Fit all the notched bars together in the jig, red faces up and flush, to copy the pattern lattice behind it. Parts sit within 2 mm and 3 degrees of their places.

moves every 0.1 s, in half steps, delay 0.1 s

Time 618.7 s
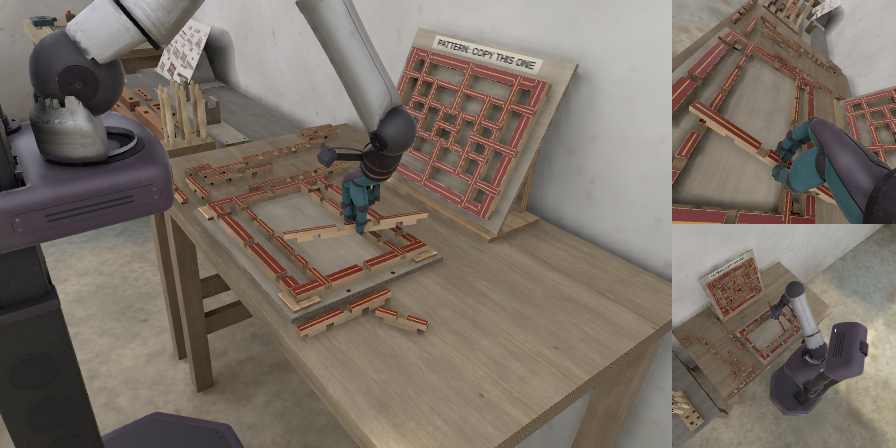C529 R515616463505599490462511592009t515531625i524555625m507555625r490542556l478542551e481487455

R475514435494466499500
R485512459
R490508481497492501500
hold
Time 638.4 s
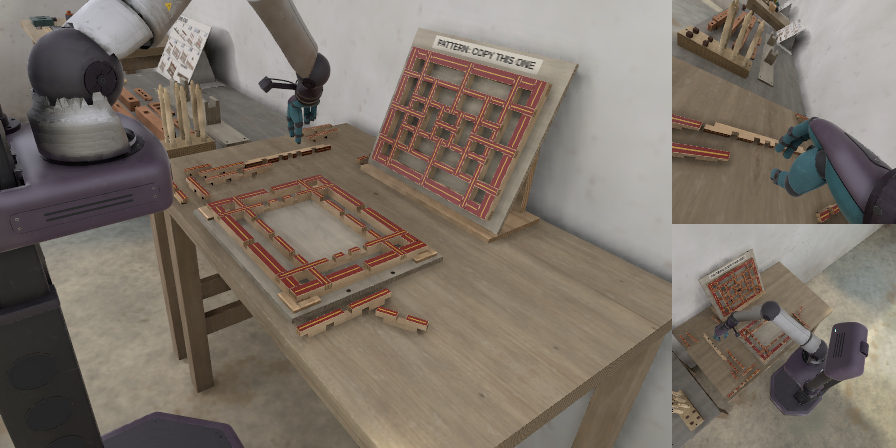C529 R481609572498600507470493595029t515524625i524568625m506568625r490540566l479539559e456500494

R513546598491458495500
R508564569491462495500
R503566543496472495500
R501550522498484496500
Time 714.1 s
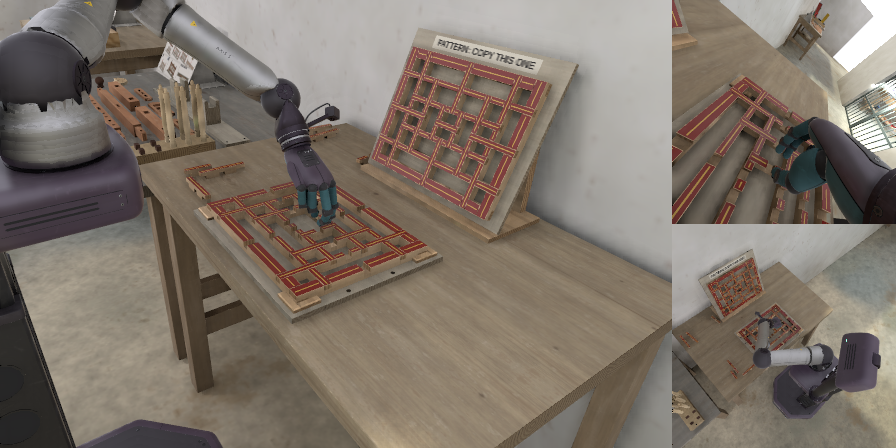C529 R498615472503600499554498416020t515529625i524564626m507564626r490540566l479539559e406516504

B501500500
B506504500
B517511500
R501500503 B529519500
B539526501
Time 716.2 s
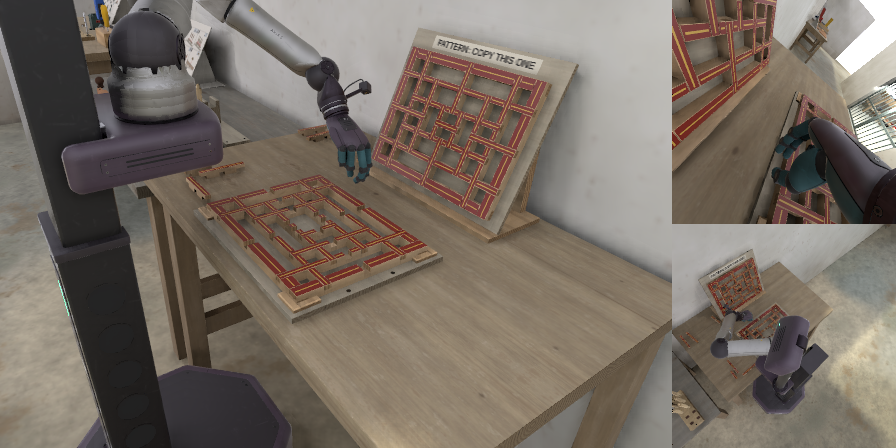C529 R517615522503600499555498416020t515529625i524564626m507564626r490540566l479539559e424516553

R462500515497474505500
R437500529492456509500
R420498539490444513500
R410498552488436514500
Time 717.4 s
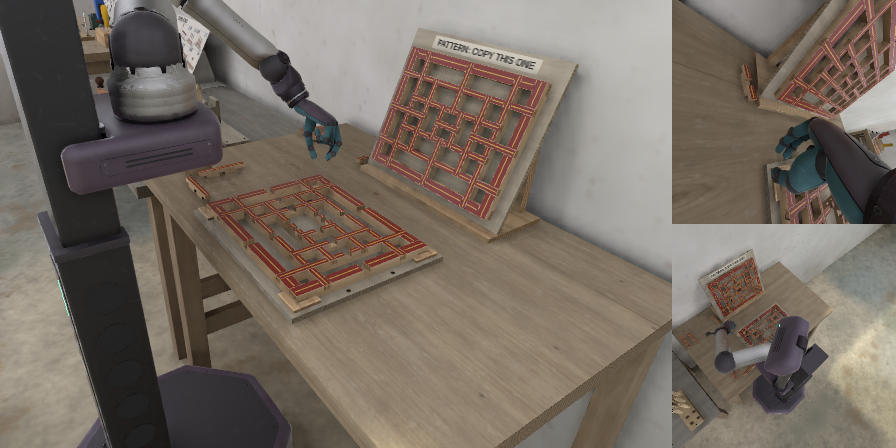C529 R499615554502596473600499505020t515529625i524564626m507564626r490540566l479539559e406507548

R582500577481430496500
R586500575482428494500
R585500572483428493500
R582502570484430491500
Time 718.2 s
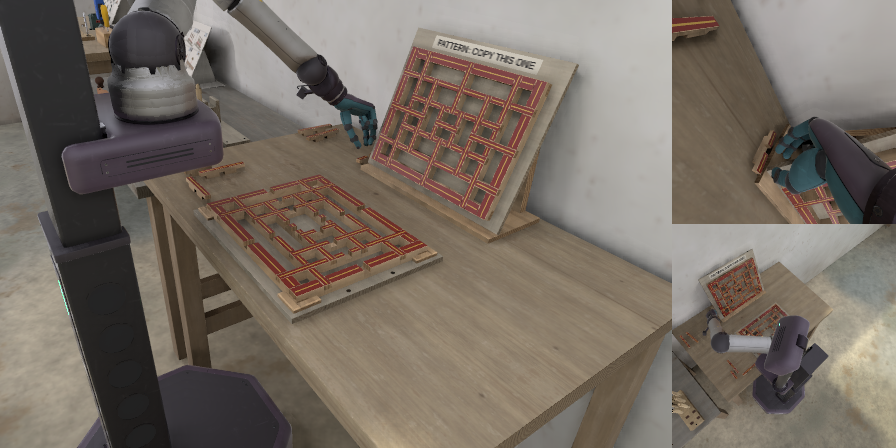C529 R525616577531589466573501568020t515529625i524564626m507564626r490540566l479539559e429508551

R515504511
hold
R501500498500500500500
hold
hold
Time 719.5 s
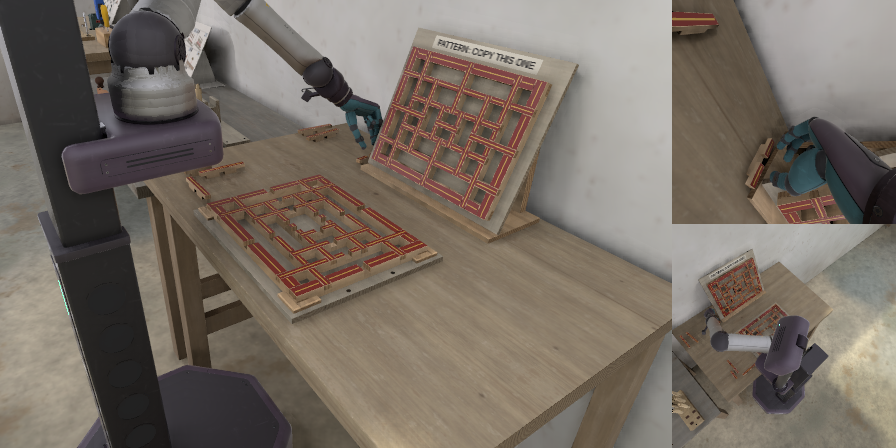C529 R528617580534588466570500571038t515513627i522585628m505548608r490540566l479539559e432511552

Ri496515496
Ri496505498m501498491
Rm501499495
hold
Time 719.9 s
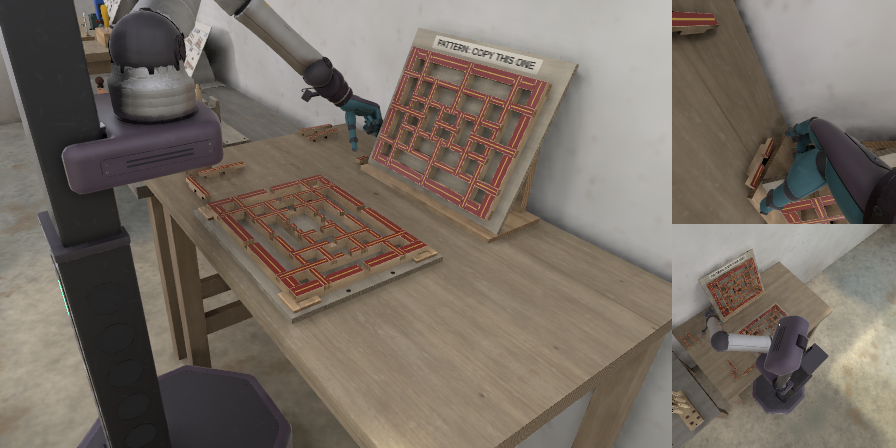C529 R528617580534588466570500571070t515488623i516605624m506543578r490540566l479539559e432511552

hold
R502514497
R505530496501498498500
R505544496
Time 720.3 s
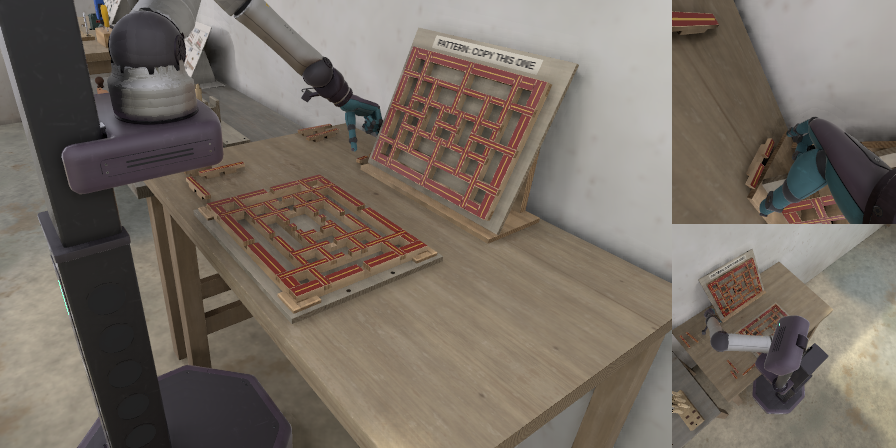C529 R528619580534588466570500571071t515488623i515605624m507543575r490540566l479539559e432513552

R502544497
R499536497
R499524497
R499514497
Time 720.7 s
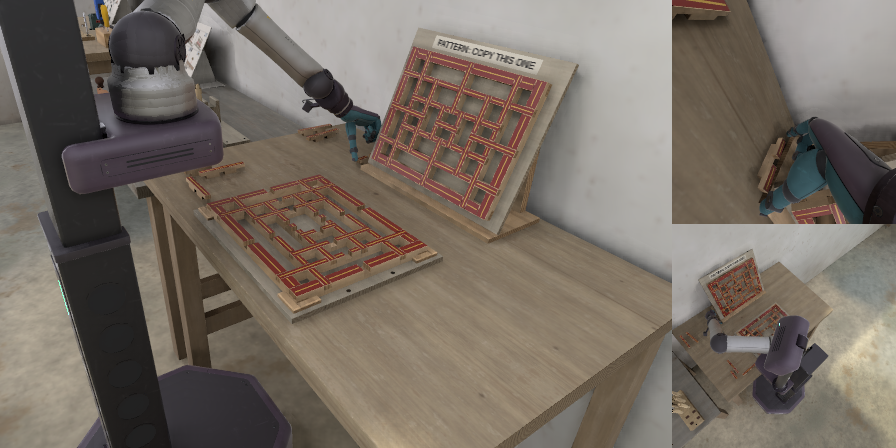C529 R528626579535588467570500572071t515488623i515605624m507543575r490540566l479539559e432519554

hold
hold
hold
Rt500516501i500489501
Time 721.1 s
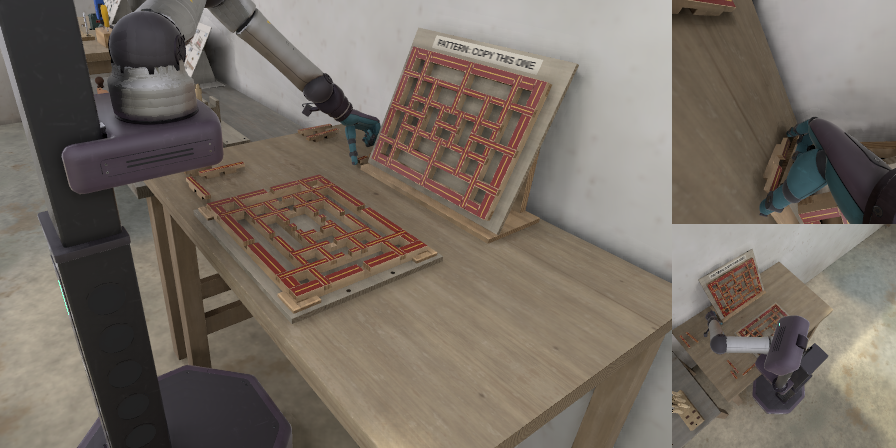C529 R528627579535588467570500572071t515488623i515605624m507543575r490540566l479539559e432520554

hold
Rt500507501i500493501
Rt500502501i500495502m500500499r500500499
Rt500508502i500488503m500500497r500500497l500500498
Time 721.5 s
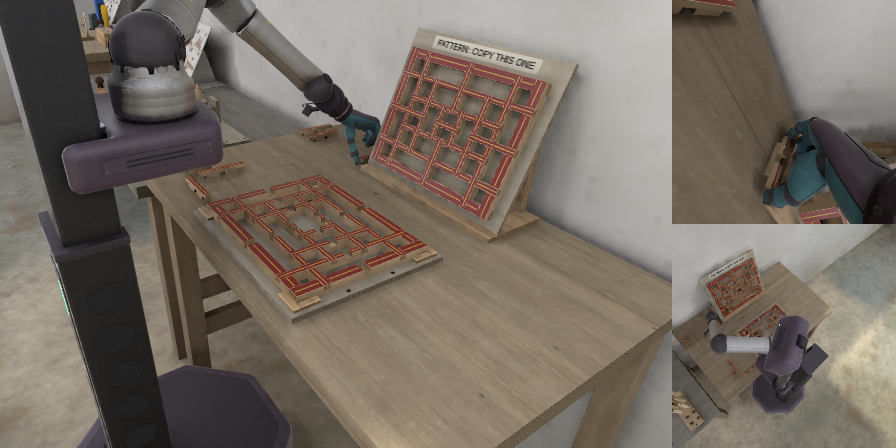C529 R528627579535588467570500572057t515498624i515597626m507543575r490540566l479539559e432520554

Rt500515502i500485502
R499496497t501515501m500500497r500500497l501500497
R499494497m500500497r500500497
R498486496m500500497r500500497l501501498
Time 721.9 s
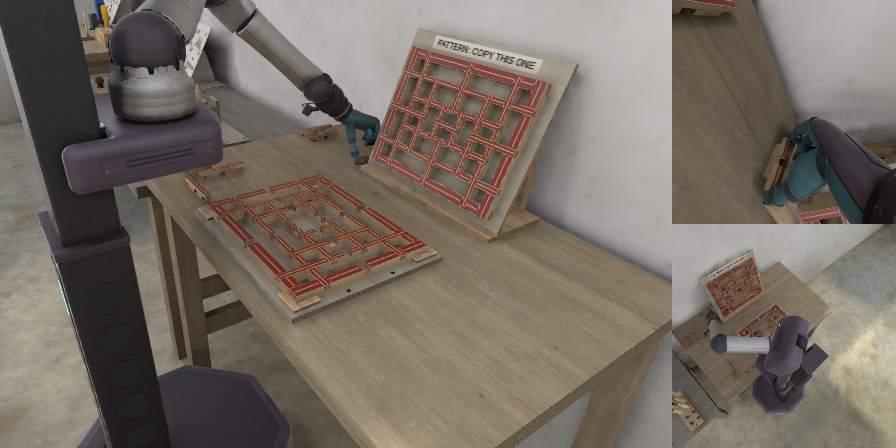C529 R528627579535588467570500572055t515499625i515595626m507544571r490540563l479540557e432520554

R492480493m500500497r500500497l500500498
R479476488t500514501m500500497r500500497l500500498
R460478482
R437482473i501487501m500500497r500501498l500501498
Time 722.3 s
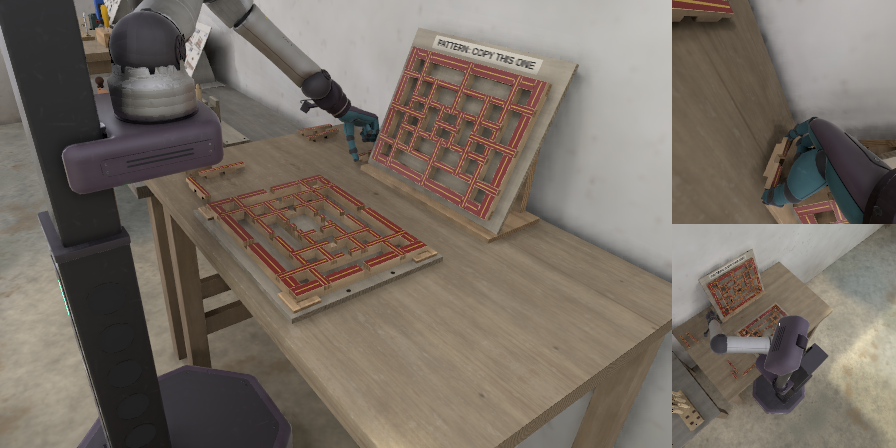C529 R525624578535588467570500572055t515499625i515595626m507544567r490540559l479540554e429516553

R417488464
R404494459
R397500455m500501498r500501499l500501498
R403504456
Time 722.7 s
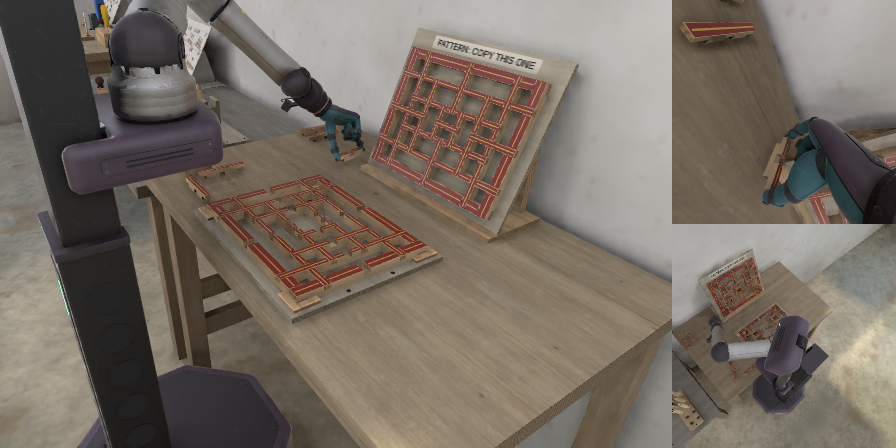C529 R510622572535588467570499572055t515499625i515595626m507544564r490541557l478541552e414514552

R416510461
R436516470r499501499
R457518478
R476516486
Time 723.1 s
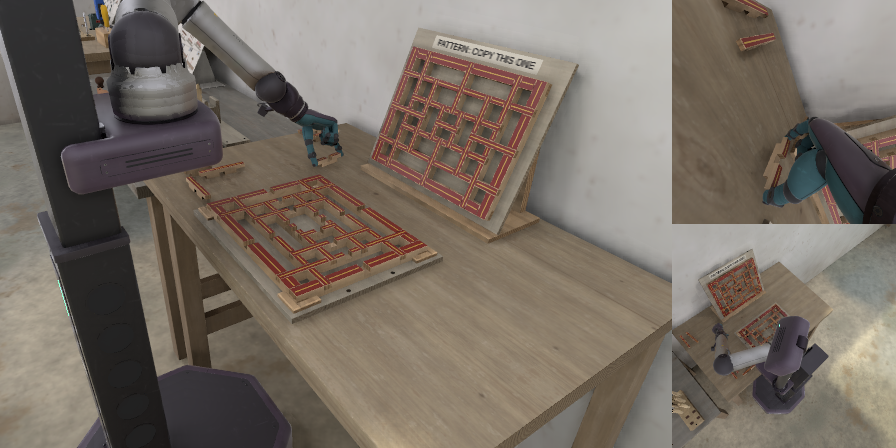C529 R498625567535588467570499572056t515499625i515595626m507545563r490542556l478542551e402516550

R488512493
R495508497
hold
R499502497t500507501i500493501
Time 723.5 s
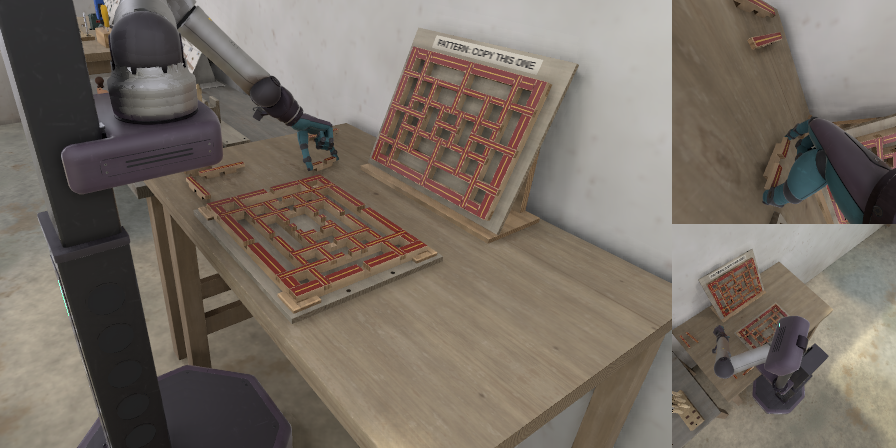C529 R497627566535588467570500572056t515499625i515595626m507545563r490542556l478542551e400518550

Rt500499500i500499500
Rt500498500i500502500
Rt500497500i500504500
Rt500494499i500507499m500499503r500499502l500499501
Rt500494499m500500506r501497503l501497503
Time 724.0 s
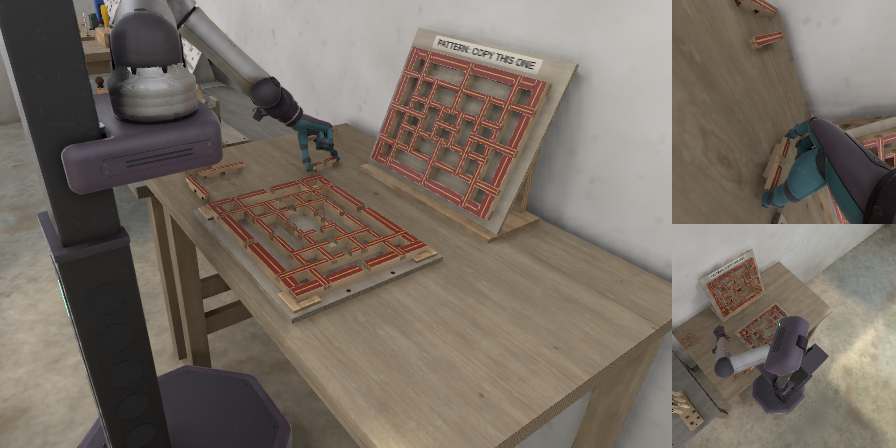C529 R497627566535588467570500572063t515494624i515600625m507544564r490542557l478541551e400518550

Ri500503499m500499507r500499506l501498505
Rm500500506r500500504
Rm500500505r500500503l500500502
Rr500500502l500500503
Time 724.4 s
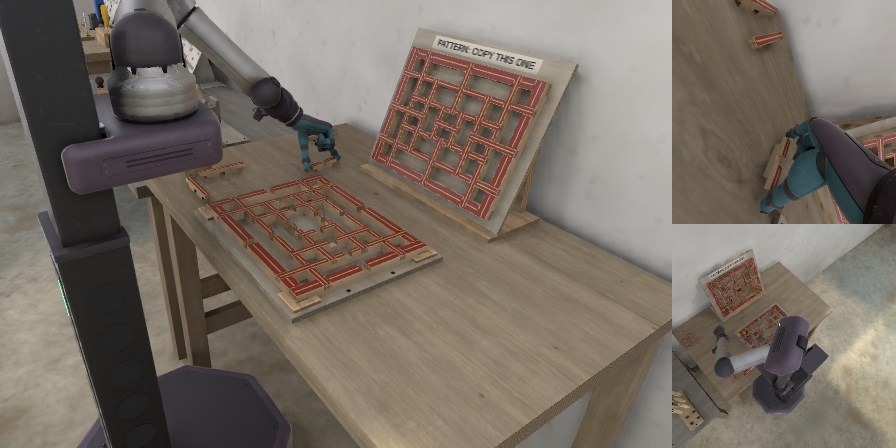C529 R497627566535588467570500572068t515490624i515602625m507544572r490540562l479539556e400518550

Rr500500502
Rr500500502l500500503
Rr500500502
Rr500500502
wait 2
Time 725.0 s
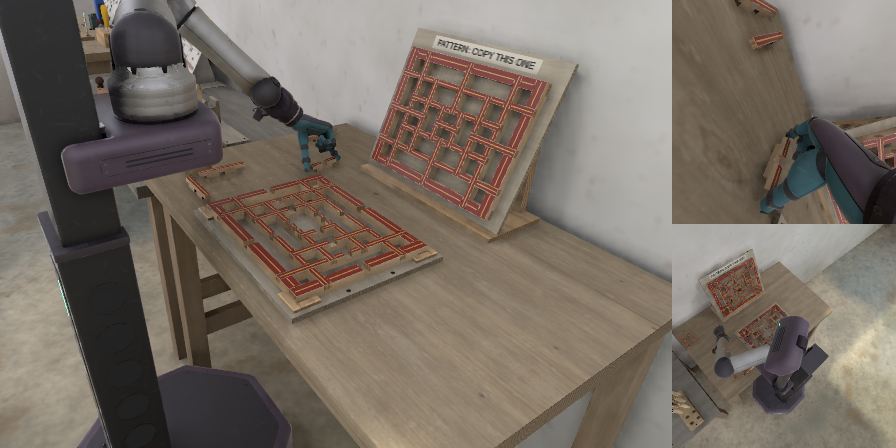C529 R497627566535588467570500572068t515490624i515602625m507544574r490540566l478539559e400518550

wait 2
R499496497
R499490497
R499480497
R499466497
R499460497
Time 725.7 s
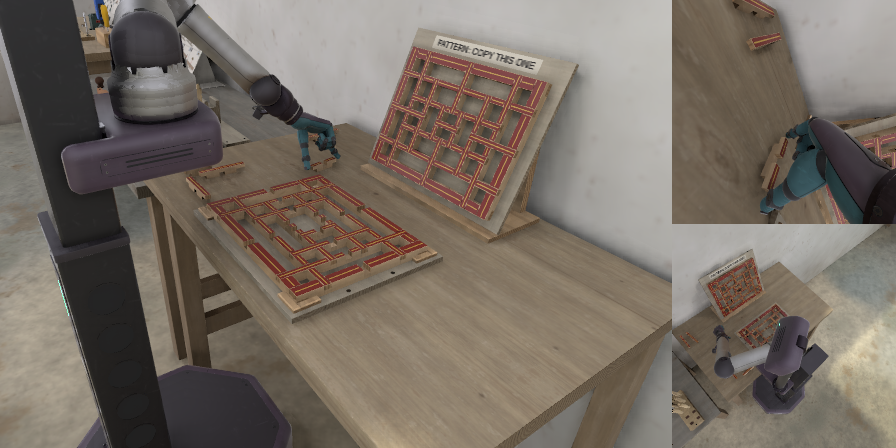C529 R497624566535588467570500572068t515490624i515602625m507544574r490540566l478539559e400515549

R499458497
R499466497
R501474498
R501484498
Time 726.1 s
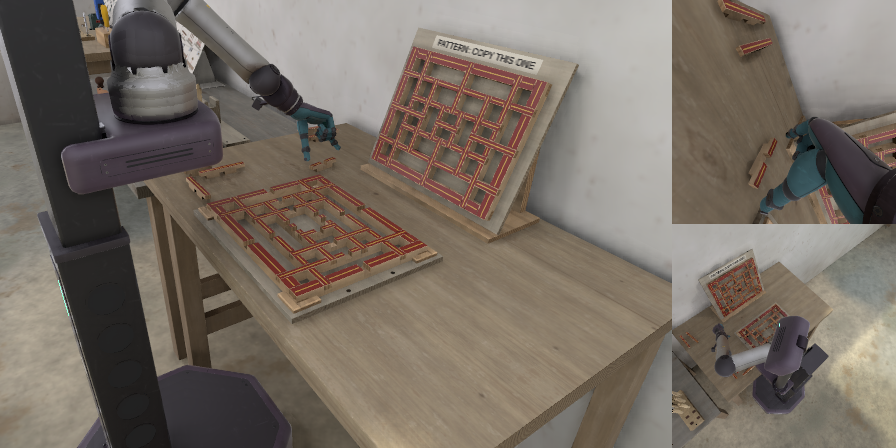C529 R497618566535588467570500572068t515490624i515602625m507544574r490540566l478539559e400510547

hold
R499496497
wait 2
R499498497
hold
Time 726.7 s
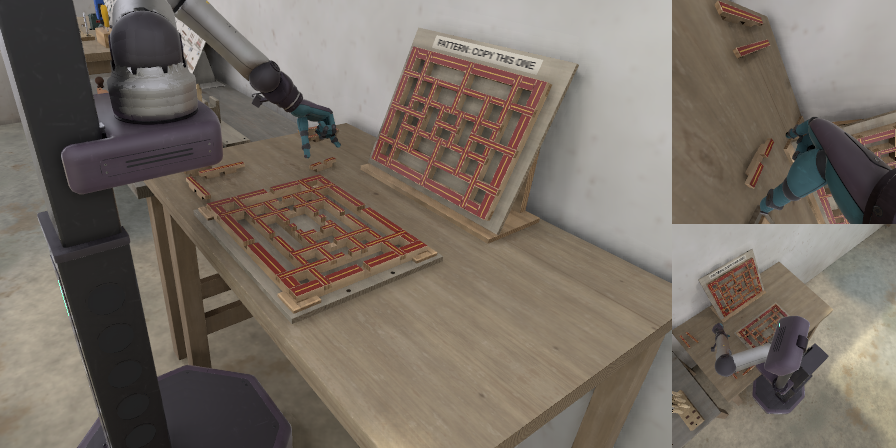C529 R497617566535588467570500572068t515490624i515602625m507544574r490540566l478539559e400509547

hold
R499498497
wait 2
Ri500502499m500500501
R499498497t500499500i502503499m499501512
Ri505504499m498509532
Rt500498500i507505499m499538546
Ri506505499m501559536
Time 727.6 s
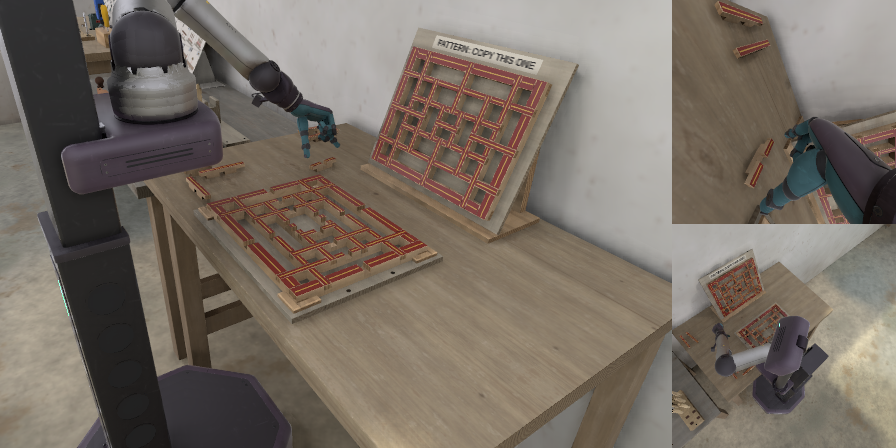C529 R497617566535588467570500572075t515489623i520603625m505556610r490540566l478539559e400509547

Rm502543516
Rm501524501
Rm500510499
hold
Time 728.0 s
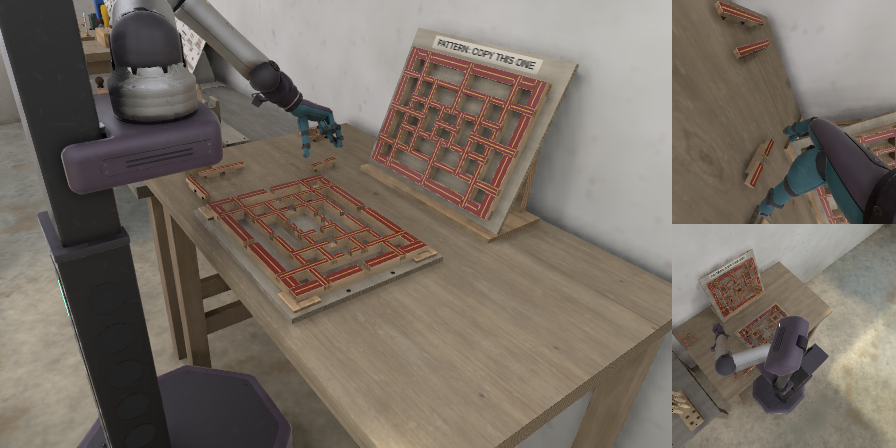C529 R497617566535588467570500572096t515488623i523605625m506603625r490540566l478539559e400509547

hold
hold
R500498496503490502500t500515502i500488501m500488500
R499496495506476506500
R501494491508458509500i500489500m500488500
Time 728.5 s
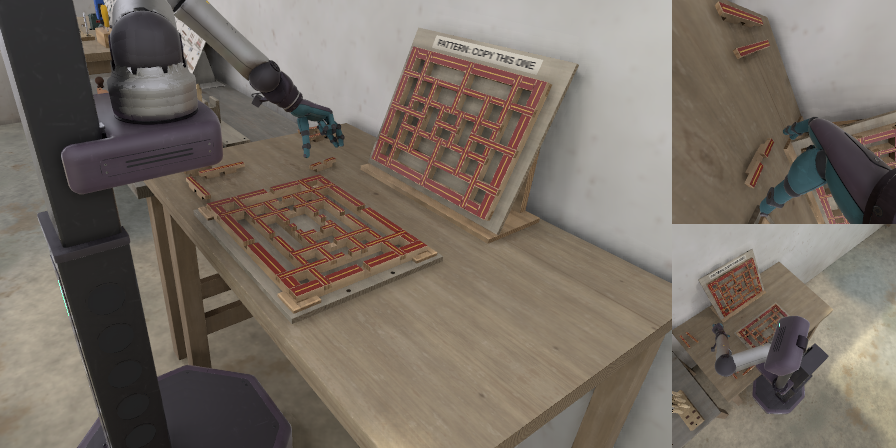C529 R497617566535588468568500574088t515495624i523597626m506599625r490540566l478539559e403507547

R501492491511444513500i500490499m500488500
R501494491511436518500i500489500m500488500
R500494493511432520500t500502498i500488500m500488500e645436480
R499496495510430522500t500507499i500488500m500488500
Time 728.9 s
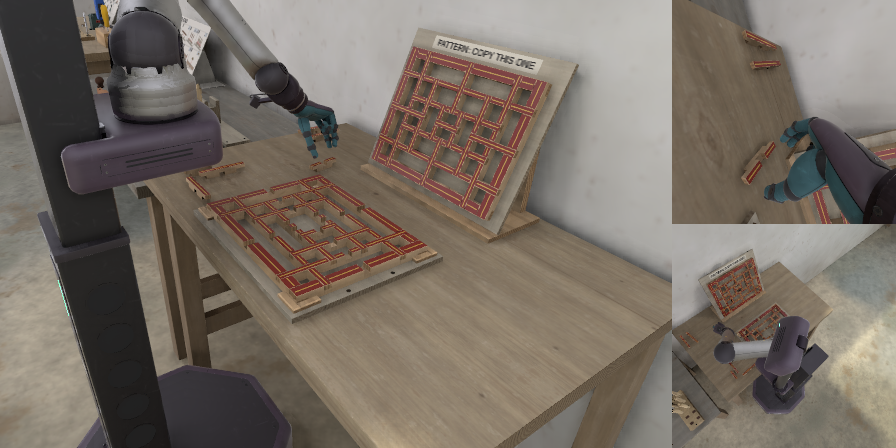C529 R497617566536592484542500591064t515504625i523583625m506583625r490540566l478539559e422495545

R499500495509428524500t500510500i500488500m500488500
R501502494507428525500t500511500i500488500m500488500
R503502495505428524500t500511500i500495500m500495500e620496472
R504502493500428523500t500511500i500496500m500496500
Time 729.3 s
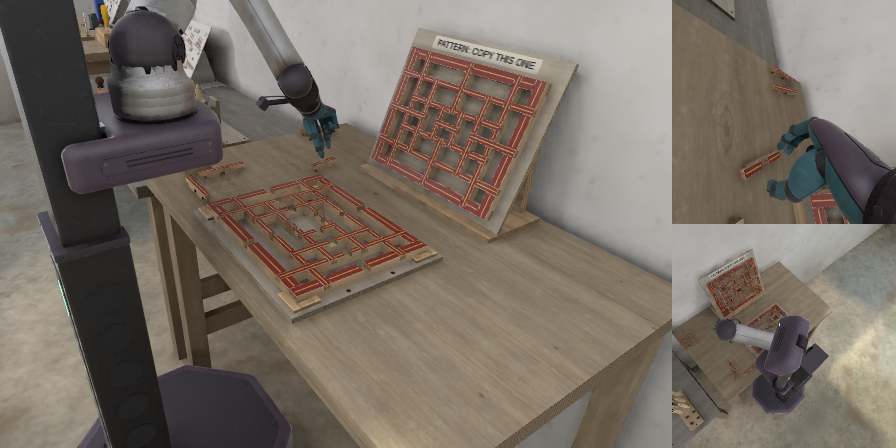C529 R497617566527596501502498600037t515515625i523568626m506568625r490540566l478539559e445491540

R504502493498428524500t500511500
R504502493495428525500t500502499i500496499m500496499
R504504493491428523500t500504500i500499500m500499500e559542502
R506504494491432520500t500504499i500498499m500498499e542550511
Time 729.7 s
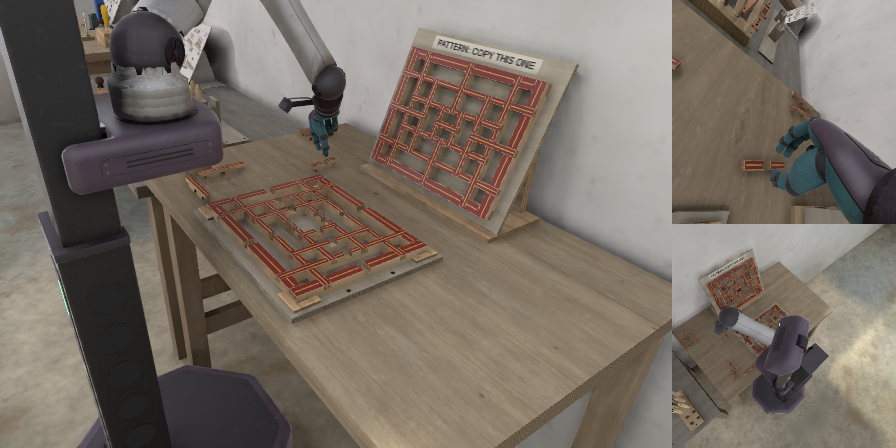C529 R497618567514599508466497594025t515525624i523565625m506565625r490540566l478539559e455493538

R506504494490438517500t501510498i500496499m500497499r500500498l501500498
R505504496491452516500t500502500i500499500m500499500r500501500l501500500
R502502497490466513500t500504499i500499500m500498500r500500499l500500499
R502502497t500497501i500503501m500503501r500500501l500500501
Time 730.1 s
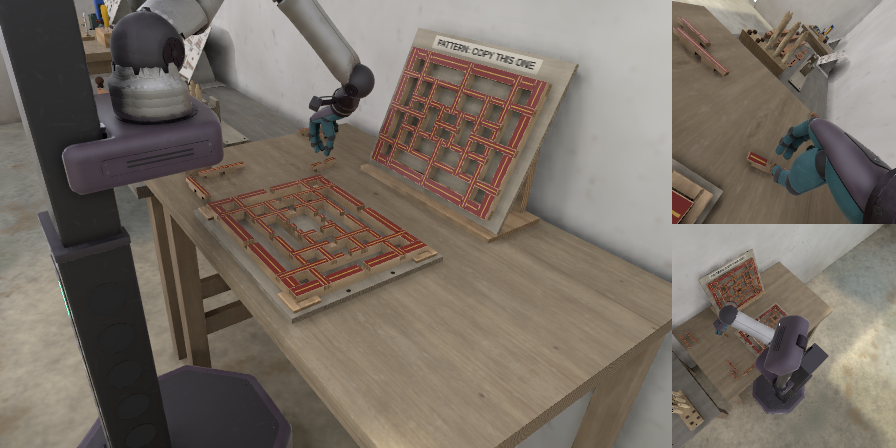C529 R497619566500600505433496574017t515531623i523562625m506563625r490540565l479539559e462502540

R499502497t500497501
R499502497499498502500
Ri500501500
hold
